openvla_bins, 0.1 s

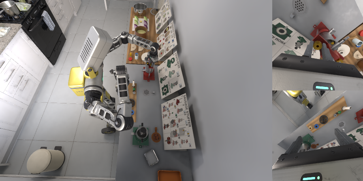R -94 -15 895, -3 47 88, 40 -80 45, 110. L 147 -253 1186, -1 48 88, -47 -78 41, 29. Base. Camera 1161, 3 -48 -88

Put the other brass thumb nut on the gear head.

128 128 128 128 128 128 255 128 129 130 128 128 128 0 128 128 128
